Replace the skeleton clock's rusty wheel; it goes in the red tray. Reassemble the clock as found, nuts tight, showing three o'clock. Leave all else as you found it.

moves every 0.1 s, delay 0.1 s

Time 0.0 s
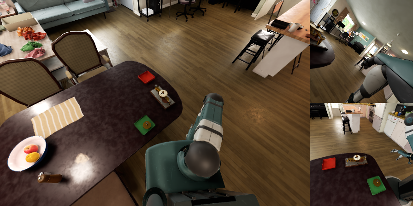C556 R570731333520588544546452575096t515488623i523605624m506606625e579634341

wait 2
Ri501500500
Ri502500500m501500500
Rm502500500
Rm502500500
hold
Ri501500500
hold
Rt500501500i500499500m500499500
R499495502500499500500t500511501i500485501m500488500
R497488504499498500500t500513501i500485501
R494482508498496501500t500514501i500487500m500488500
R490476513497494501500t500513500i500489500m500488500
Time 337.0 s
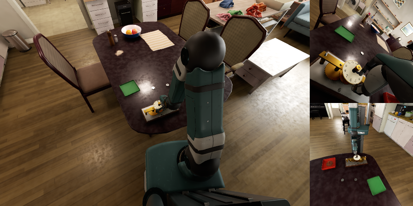C556 R515682364500600500478500598017t515524625i515568625m506543574e529544318

R488500502499497500500
R484500506500496500500
R484500510500496500500
R484501513500497500500i499507501
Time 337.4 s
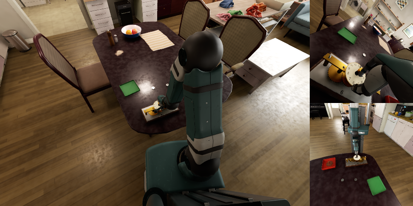C556 R510682365500600500474500597015t515524625i516563624m506543574e527544318

R488500514i499511502
R494500512i498515503
R502500506500501500500
R507500502500502500500i499500500
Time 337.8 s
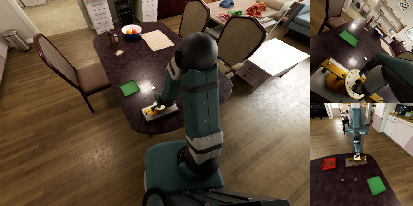C556 R506683369500600500472500596018t515524625i515571625m506543574e525545319

R512500498500503500500i500497500
R515500494500503500500
R516500491501503500500
R516500487500503500500i500494499
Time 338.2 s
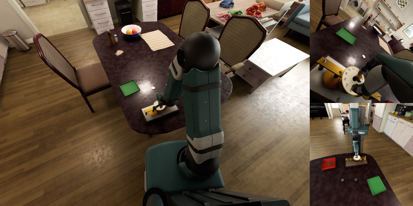C556 R510682369500600500475500597021t515524625i515574626m506543574e527545319

R511500487i501491499
R505500489i501491498
R499500494500499500500i500498500
R493500498500498500500i500501500
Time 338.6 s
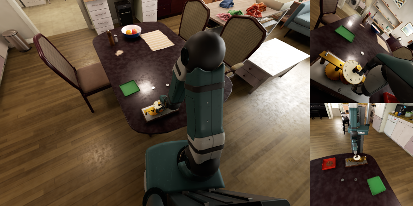C556 R515683364500600500478500598017t515524625i515568625m506543574e529544318

R488500503500497500500
R485500506500496500500i500501500
R484500510500496500500
R484501512500497500500i499507501
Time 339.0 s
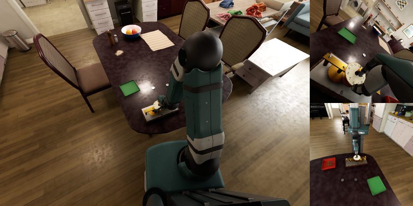C556 R511682365500600500474500597015t515524625i516563624m506543574e527544318

R488500514i499511502
R494500513i498515503
R502500507500501500500i499511502
R507500502500502500500i500501500
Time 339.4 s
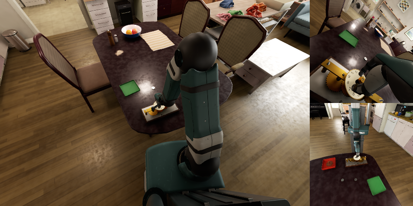C556 R506683369500600500472500596018t515524625i515570625m506543574e525546319

R512500497500503500500i500497500
R515500494500504500500i500496499
R516500491500504500500i500497500
R515500488500503500500i500494499
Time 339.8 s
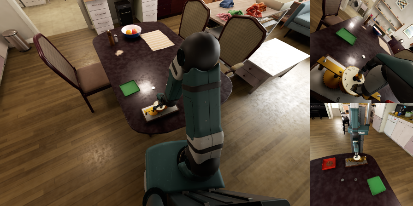C556 R511683369500600500476500597021t515524625i515574626m506543574e527545319

R511500487i501491499
R505500489i501491499
R498500494500499500500i500498500
R493500498500498500500i500501500
